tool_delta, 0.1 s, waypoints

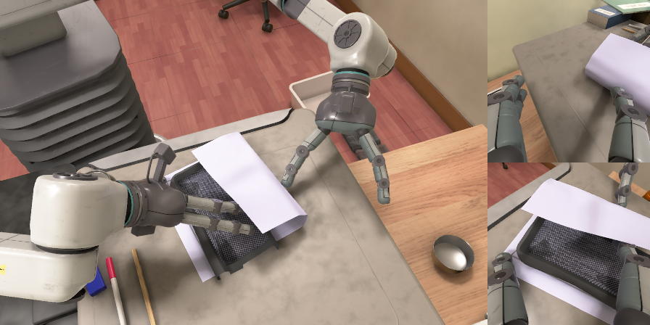R -101 519 333, 48 73 49, 82 -17 -54, 126, tips 0 -93 136, 12 74 147, -12 102 130. L 110 501 336, -21 53 -82, -95 9 30, 126, tips 0 75 145, 12 -74 147, -12 -74 147. Camera 571, -5 79 61, 100 7 0

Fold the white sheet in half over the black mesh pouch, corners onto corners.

R497501504497499499500t500489489i500501500m500500500 L500500500500500500500t500501500m500501501
